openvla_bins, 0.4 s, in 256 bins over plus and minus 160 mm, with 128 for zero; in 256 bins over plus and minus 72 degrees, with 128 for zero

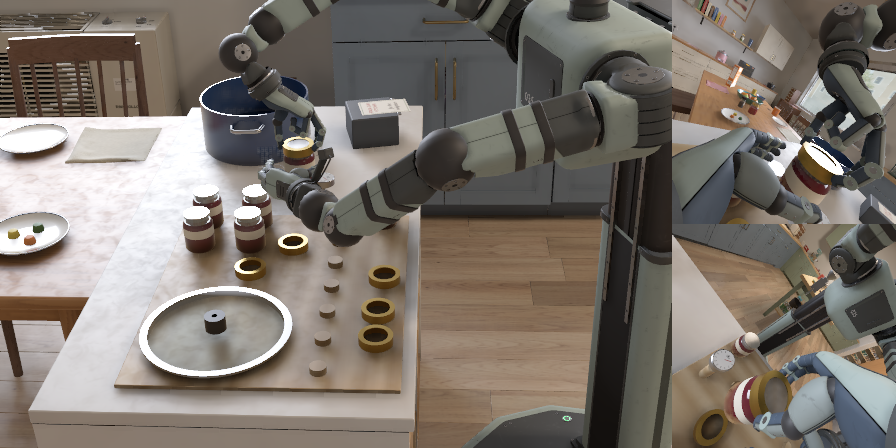R -70 -148 1838, 3 90 43, 100 1 -8, 50, tips 14 8 105, 20 70 105, 5 70 105, -9 37 47. L -78 -104 1824, 25 -36 90, 97 8 -23, 76, tips 13 5 104, 18 -84 106, 3 -84 105, -10 -84 102. Base. Camera 1792, -5 -87 -49

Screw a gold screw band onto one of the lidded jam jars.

128 127 127 126 104 114 111 128 128 128 128 128 128 128 128 128 128 128 128 133 121 144 128 128 128 239 128 128 128 128 128 128 128 128 128 128 128 128 128 128 128
